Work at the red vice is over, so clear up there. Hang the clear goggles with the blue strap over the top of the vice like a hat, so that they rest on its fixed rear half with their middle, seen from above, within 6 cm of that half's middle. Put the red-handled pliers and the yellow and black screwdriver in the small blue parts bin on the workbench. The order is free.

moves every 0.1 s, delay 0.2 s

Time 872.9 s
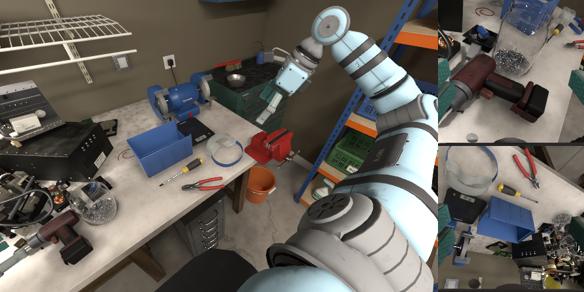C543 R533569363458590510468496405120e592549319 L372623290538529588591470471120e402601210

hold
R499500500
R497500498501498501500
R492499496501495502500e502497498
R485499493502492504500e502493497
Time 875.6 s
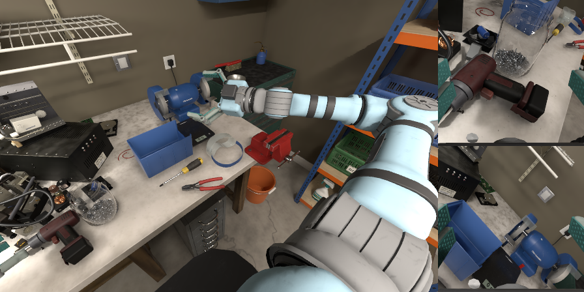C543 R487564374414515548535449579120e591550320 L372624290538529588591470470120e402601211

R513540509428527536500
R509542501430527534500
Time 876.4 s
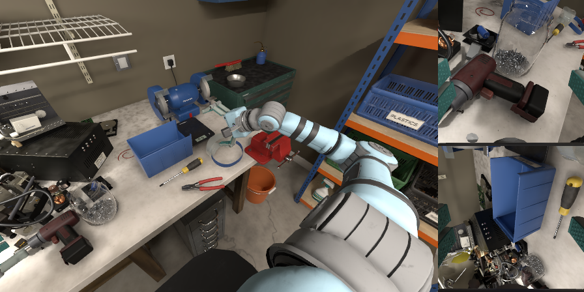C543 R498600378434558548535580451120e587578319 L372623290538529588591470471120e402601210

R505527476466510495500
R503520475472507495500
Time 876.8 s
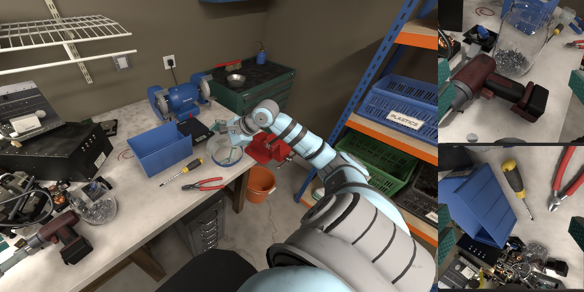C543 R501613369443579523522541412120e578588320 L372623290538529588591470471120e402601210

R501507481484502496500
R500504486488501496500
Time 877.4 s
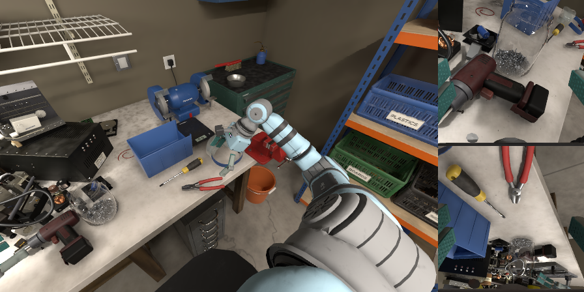C543 R501618359449586498519509402120e570593322 L372623290538529588591470471120e402601210

hold
R500500500
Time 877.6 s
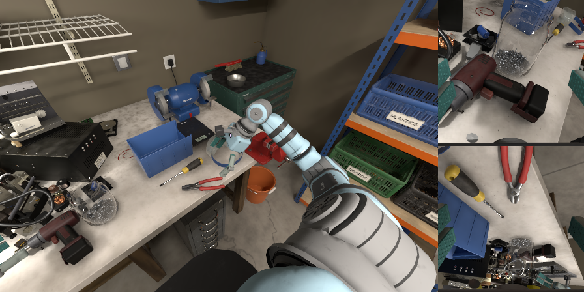C543 R501618358449586498519509402120e570593322 L372623290538529588591470470120e402601210

R499508500500500500477
R498526499
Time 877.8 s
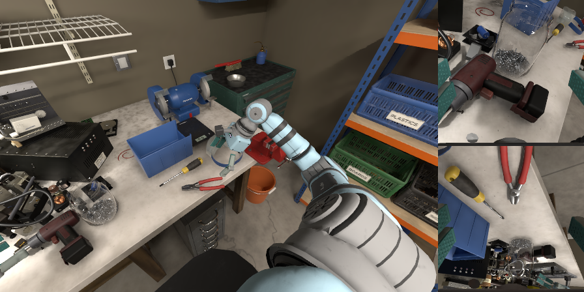C543 R501618358450586498519509402120e570593322 L372623290538529588591470470120e402601210

R497540499500499500460
R497545500500500500467
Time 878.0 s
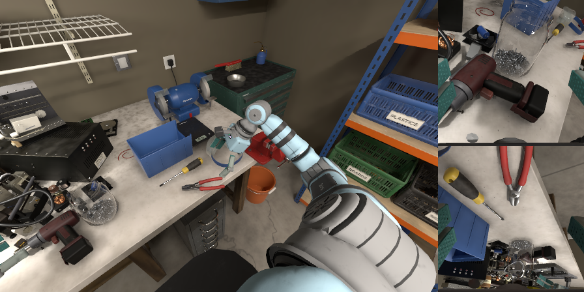C543 R501621358450586498519509402115e569594322 L372623290538529588591470470120e402601211

R498536500501500500500
R499519500
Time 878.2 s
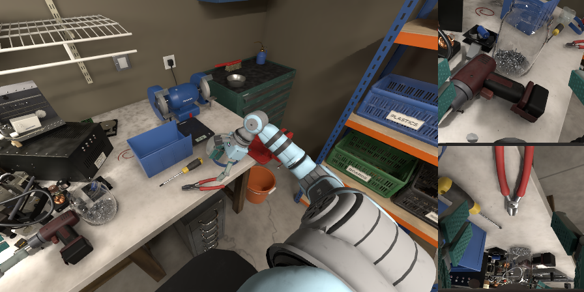C543 R500630358449586497520508402079e568598319 L372623290538529588591470471120e402601211

hold
hold
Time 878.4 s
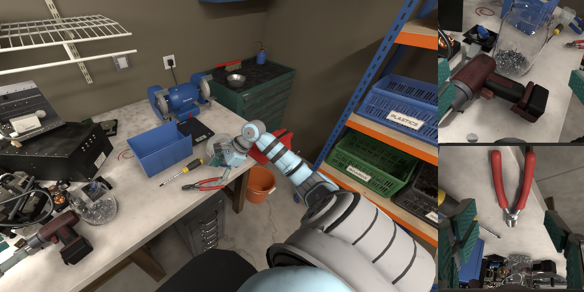C543 R499637358449586497520508402075e567602316 L372623290538529588591470471120e402601210

hold
hold
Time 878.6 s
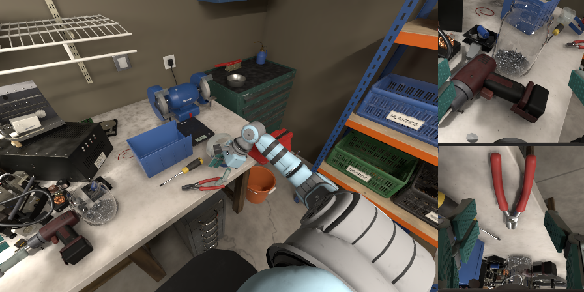C543 R499637358449586497520509402075e567603316 L372623290538529588591470470120e402601210

R497513499
R494525499
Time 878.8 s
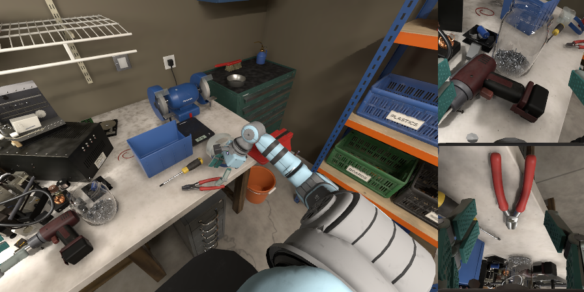C543 R499637358449586498520509402075e567603316 L372623290538529588591470470120e402601211

R494524500
R495518500
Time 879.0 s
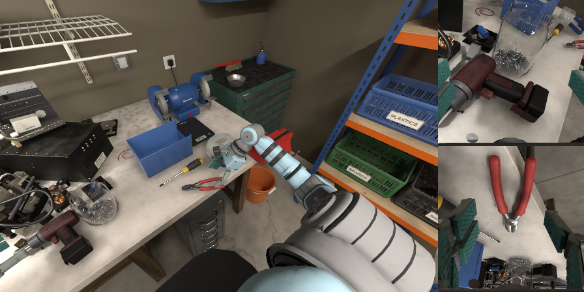C543 R499641358449586497520509402075e566604315 L372623290538529588591470471120e402601210

R496516500
R496514500
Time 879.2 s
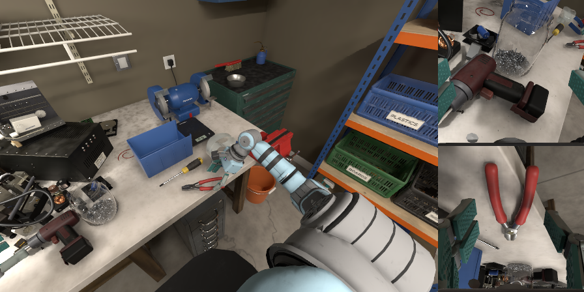C543 R497645358449586497520509402075e563607313 L372623290538529588591470471120e402601210

R498508500
hold
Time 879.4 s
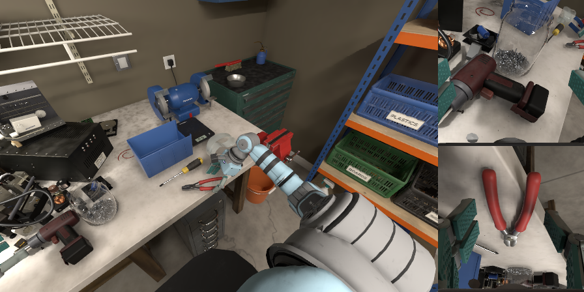C543 R497649358449586497520509402075e562608312 L372623290538529588591470471120e402601210

hold
R501500500500500500463
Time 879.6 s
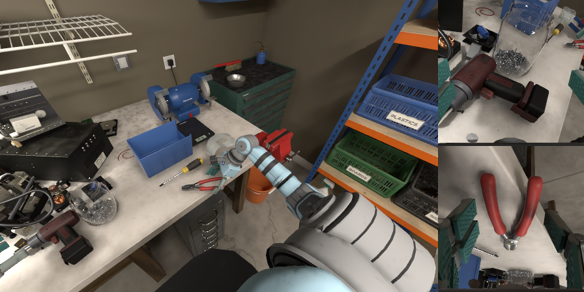C543 R496650358449586497520509402075e560609312 L372623290538529588591470471120e402601210

hold
R500500500
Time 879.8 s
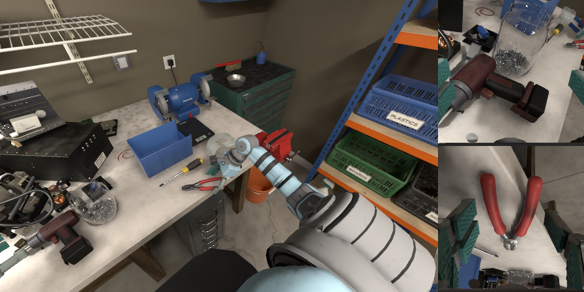C543 R496650358449586498520509402075e560609312 L372623290538529588591470470120e402601210

hold
hold
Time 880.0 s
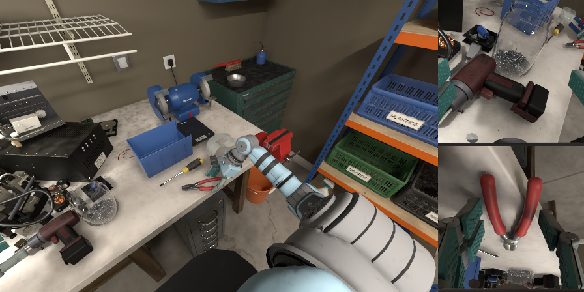C543 R496650358449586498520509402055e561609312 L372623290538529588591470470120e402601210

hold
hold
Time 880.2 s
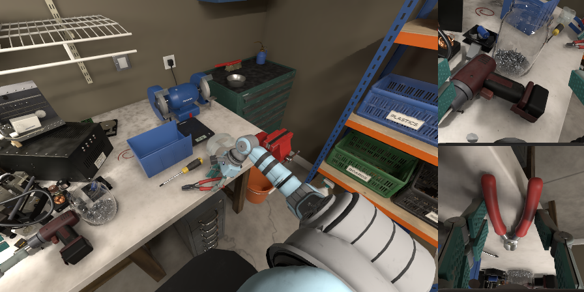C543 R496650358449586498520509402054e560609312 L372623290538529588591470470120e402601210

hold
R497487502502499500500
R492473505504497499500
R482465512509492498500
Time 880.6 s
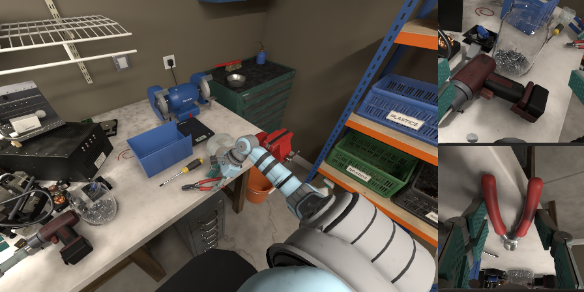C543 R496650358449586498520509402054e560609312 L372623290538529588591470470120e402601210

R473463518514487497500
R468462522517486497500
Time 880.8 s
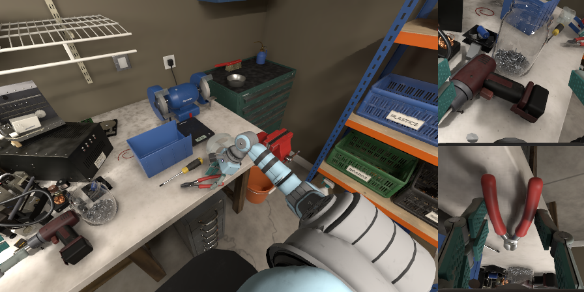C543 R495645359450587499522512403054e559608313 L372623290538529588591470470120e402601210

R466461522518485497500
R467462522518485497500
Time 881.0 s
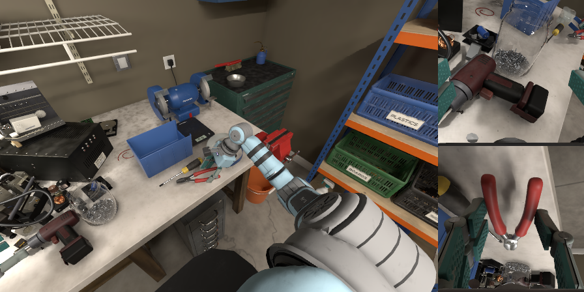C543 R490638363452588503531520407054e552608317 L372623290538529588591470471120e402601210

R468461522519486497500
R468461522519486498500
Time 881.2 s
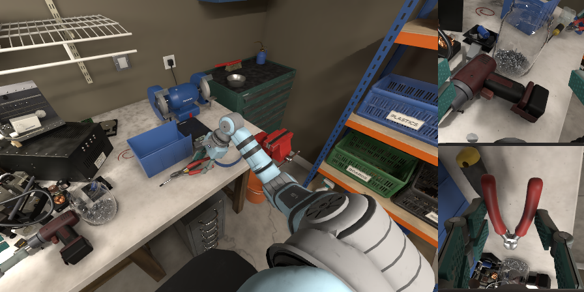C543 R483630367454588509541530414054e543606320 L372623290538529588591470471120e402601210

R468462522518486497500
R468462521518486497500
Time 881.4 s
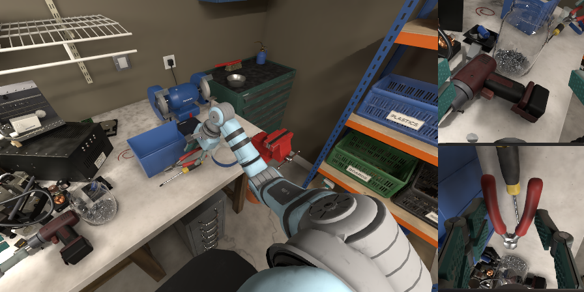C543 R476622372456588515551539423054e533603322 L372623290538529588591470471120e402601210

R467461522519485497500
R466461522520485498500
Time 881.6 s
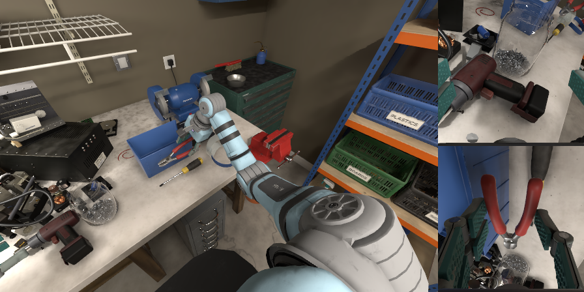C543 R470615377456587521560546434054e524599324 L372623290538529588591470471120e402601210

R466464522520485498500
R465470524521484497500
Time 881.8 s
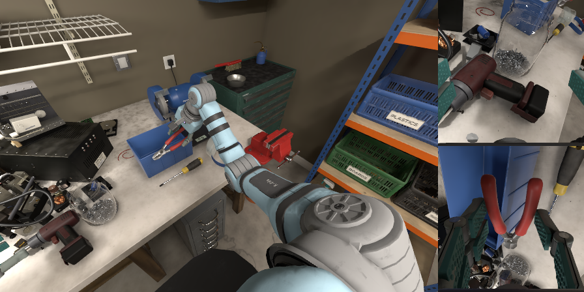C543 R461605383456585528570553451054e513590326 L372623290538529588591470471120e402601210

R463478525522483497500
R460486527524482497500
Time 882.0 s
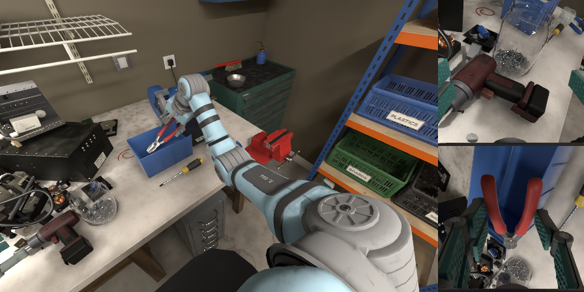C543 R454599387454582535576556467054e507584327 L372623290538529588591470471120e402601210

R460493526523482497500
R474496517516488498500
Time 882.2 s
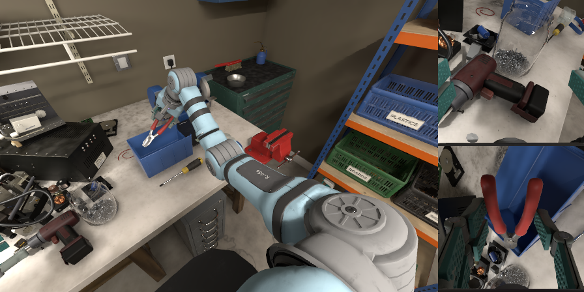C543 R446595393452578540581557485054e502579327 L372623290538529588591470471120e402601210

hold
hold
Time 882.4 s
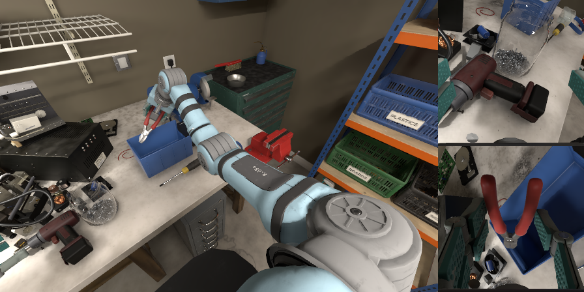C543 R439595397450574544583556501054e500575327 L372623290538529588591470471120e402601210

hold
L501499499
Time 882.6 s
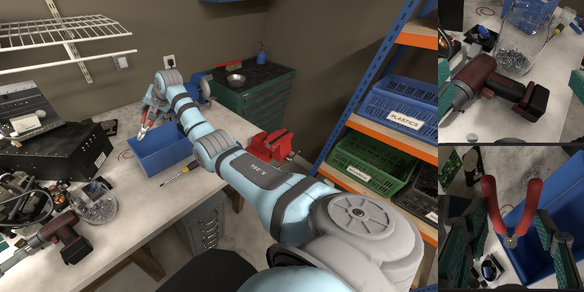C543 R437594399448572547583555507054e500575326 L372624290538529588591470471120e403601210

hold
R500507500500500501500
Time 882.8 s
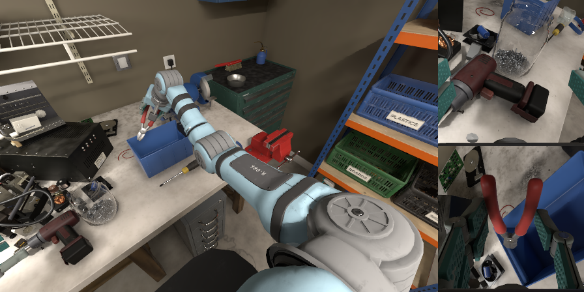C543 R437594399448571547583556507054e500575326 L372623290538529588591470470120e402601210

R501521499498500502500
R502533499498501501500
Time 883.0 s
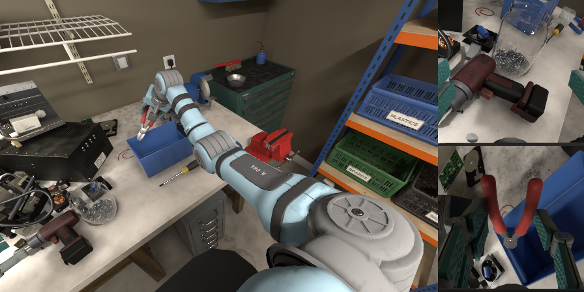C543 R437594399448571547583556507054e500575326 L372623290538529588591470471120e402601210

R502538500
R501542499
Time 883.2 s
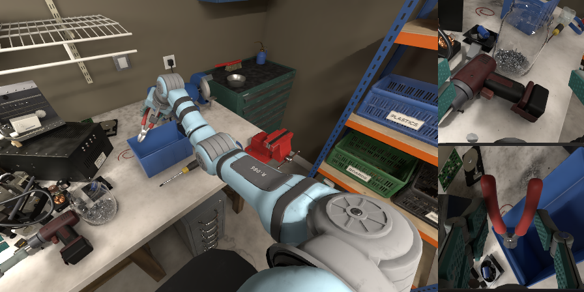C543 R438598399447571546582557506054e501578326 L372623290538529588591470470120e402601210

R500543499
R500538499
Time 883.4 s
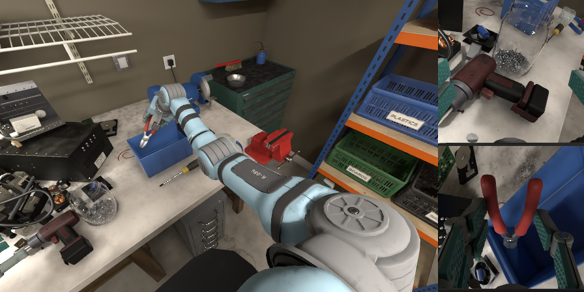C543 R438606399448572546582557505054e501581325 L372623290538529588591470471120e402601210

R500532499
R501525498
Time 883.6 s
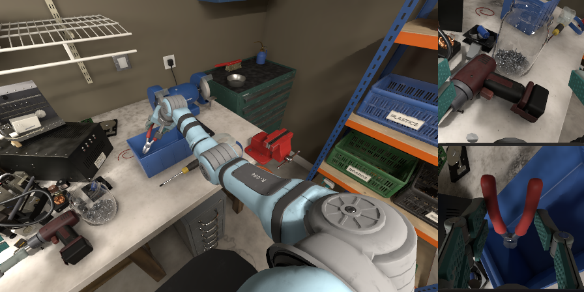C543 R438615399448572546582557505054e502584324 L372623290538529588591470471120e402601210

R501518499
R501512499500500501515
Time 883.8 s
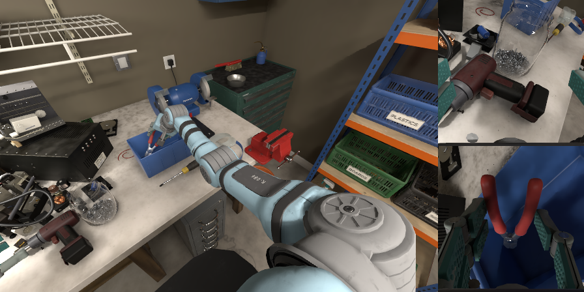C543 R438623399448572546582557505054e503585323 L372623290538529588591470471120e402601210

R500505500500500501508
R500500500500500500500
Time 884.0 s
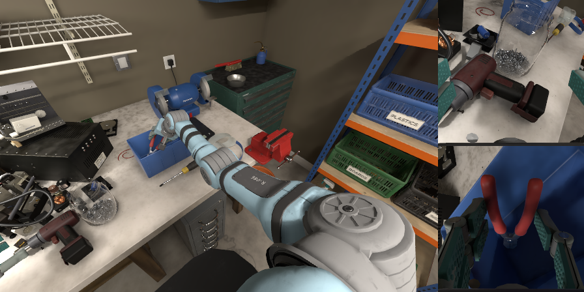C543 R438627399448572546582557505054e503586323 L372623290538529588591470471120e402601210

hold
hold
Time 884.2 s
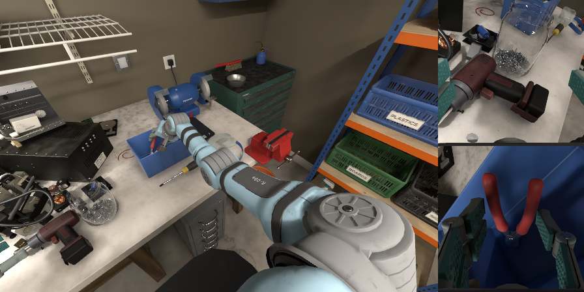C543 R438629399447571546582558505062e503586323 L372623290538529588591470471120e402601210

hold
hold
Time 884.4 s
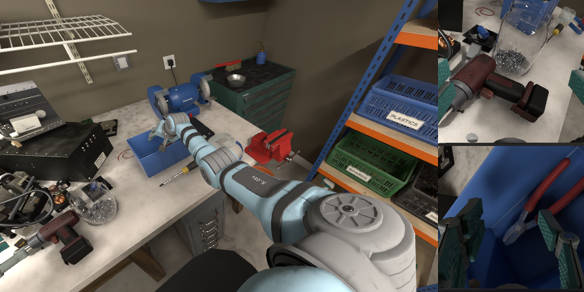C543 R438628399447571546582557505062e503586323 L372623290538529588591470470120e402601210

R501488500
R501475499
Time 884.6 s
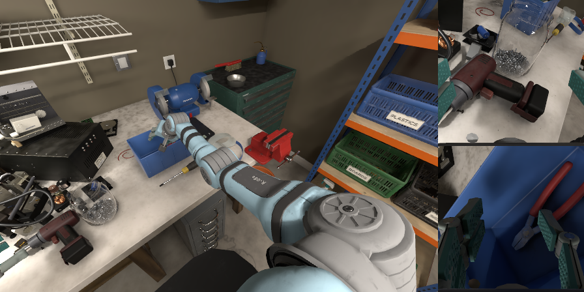C543 R438628399447571546582557505062e503586323 L372623290538529588591470470120e402601210

R500469499
R502469499499500500500
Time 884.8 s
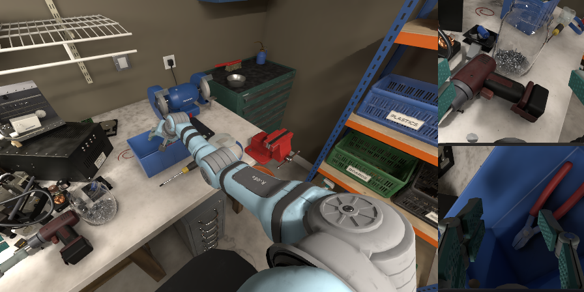C543 R438627399447571546582557505062e503586323 L372623290538529588591470470120e402601210

R512472496493504499500
R524476493486509499495
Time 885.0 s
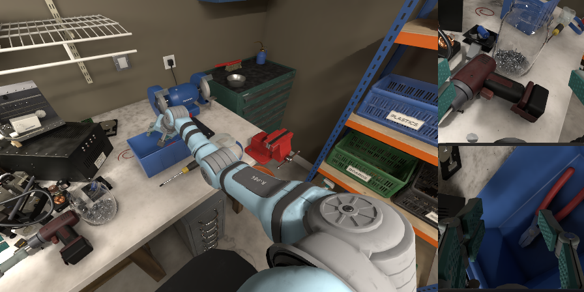C543 R438620398447571546582557505062e503586323 L372623290538529588591470470120e402601210

R536485490480513499500
R543495487476515498493
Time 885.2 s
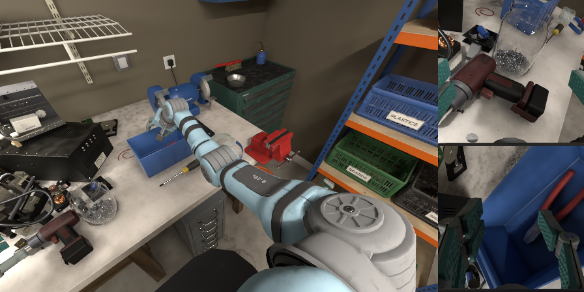C543 R440614398448573544582557501062e503585324 L372623290538529588591470470120e402601210

R548501485474516497500
R548503485473516497495
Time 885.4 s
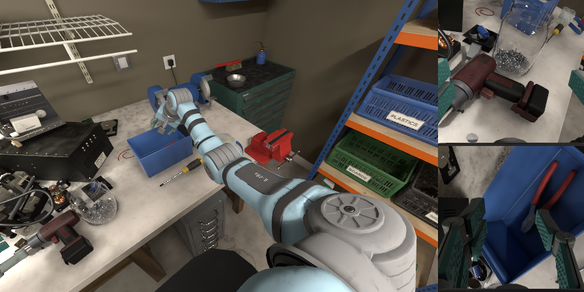C543 R447610396452579539582556487057e506585326 L372623290538529588591470470120e402601211

R546506485473516498500
R541511487476514498500
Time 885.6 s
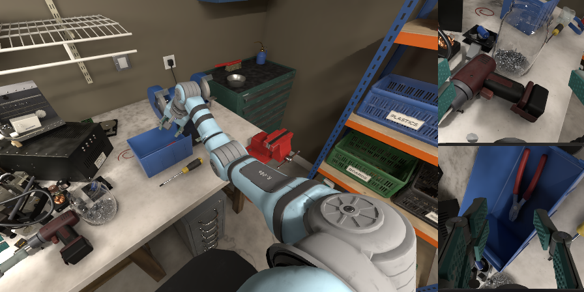C543 R456610393457585530580551468052e510584328 L372623290538529588591470470120e402601210

R535522488479512498500
R528532490483509498500
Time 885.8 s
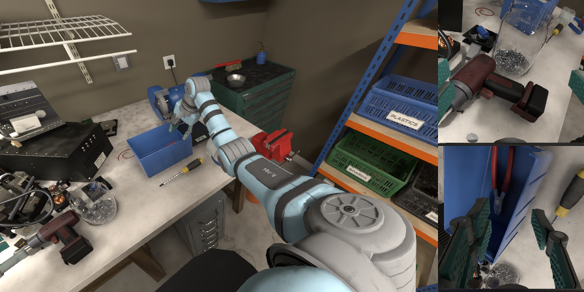C543 R467612389461591516574541446047e517584332 L372623290538529588591470470120e402601210

R522542492487507498500
R517543494490506498500
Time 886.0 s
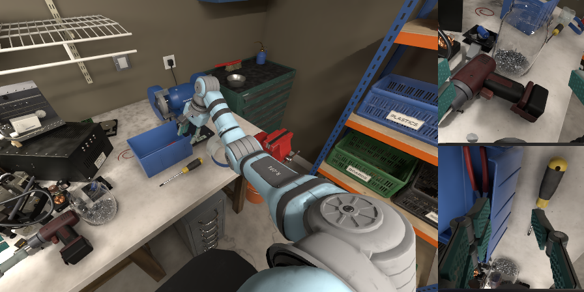C543 R474617387463593506570532436047e521585332 L372623290538529588591470470120e402601210

R511529496494504499500
R504510499
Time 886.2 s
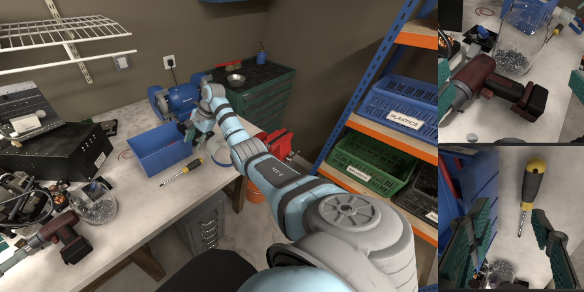C543 R477624385464593501568527431047e522586332 L372623290538529588591470470120e402601210

hold
hold
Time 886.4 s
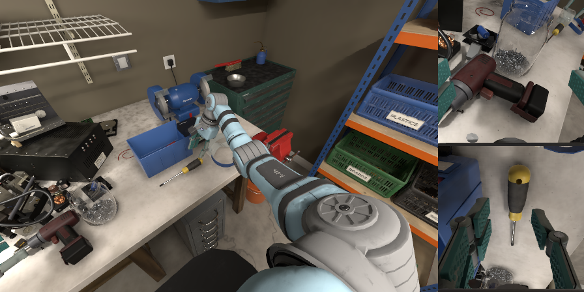C543 R480631384464593497565523428047e524588331 L372623290538529588591470471120e402601210

hold
hold
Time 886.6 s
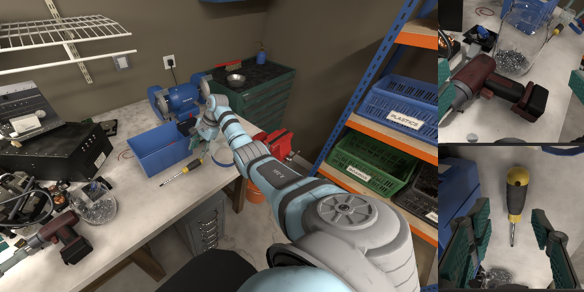C543 R480632384465593497565523428047e524588331 L372623290538529588591470471120e402601210

R499518498500502500500
R496534497500503500500
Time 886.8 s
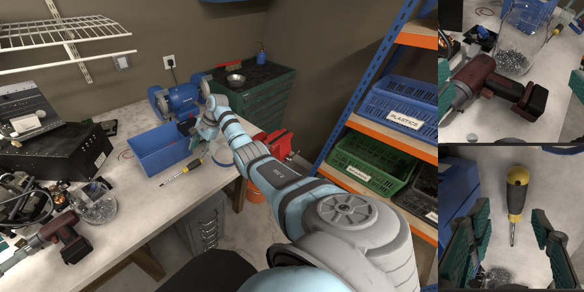C543 R480631385465594498565523428047e524588332 L372623290538529588591470470120e402601210

R495536498500503500500
R495528499
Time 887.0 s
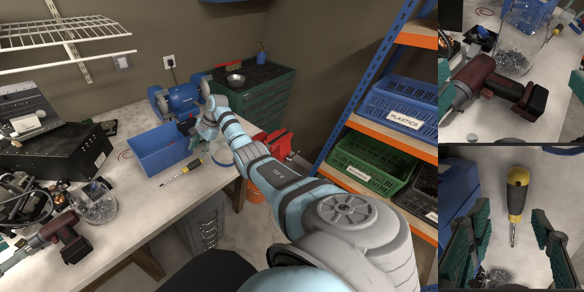C543 R480634384465594498565523427047e524589331 L372623290538529588591470470120e402601210

R495522500
R496518501
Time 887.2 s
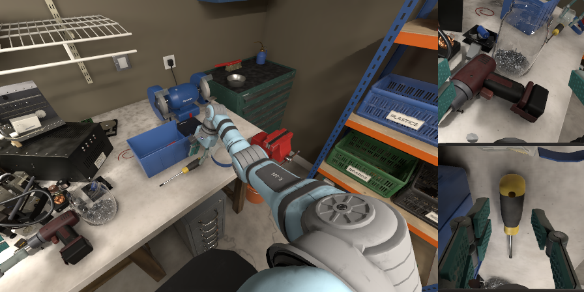C543 R479642384465594498563522426047e523590330 L372623290538529588591470471120e402601210

R497510502
R499504501
